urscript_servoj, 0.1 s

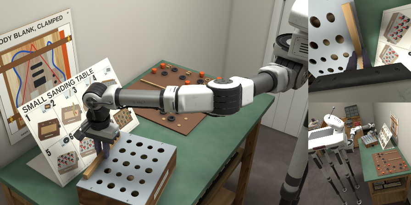R joints -82 100 103 63 76 84 -81, 649 506 963, -1 0 -100, 98 21 -1, 16. Torso joints 687. Base. Camera 19 1117 1758, 47 -68 -57, -82 -57 0
servoj([-1.4240, 1.7374, 1.7896, 1.0992, 1.3266, 1.4601, -1.4210])
rq_move(219)
set_torso([0.687])
set_base([0.000, 0.000, 0.0000])

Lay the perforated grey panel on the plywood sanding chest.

servoj([-1.4199, 1.7353, 1.7936, 1.0953, 1.3274, 1.4655, -1.4204])
rq_move(255)
